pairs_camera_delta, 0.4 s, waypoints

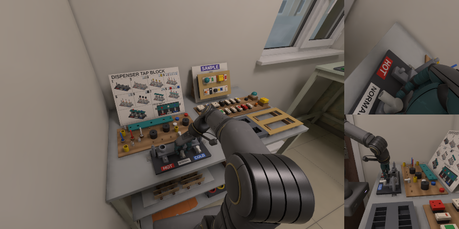R 44 168 583, 0 79 62, -99 9 -12, 15, tips 13 20 105, 13 59 106, 6 36 61. Camera 538, 0 -79 -62

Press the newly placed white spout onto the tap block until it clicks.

position x=+1 y=-7 z=-4 grip=+1 thumb thumb_x=+0 thumb_y=-1 thumb_z=+0 index index_x=+0 index_y=+0 index_z=-1 middle middle_x=+0 middle_y=+0 middle_z=+0
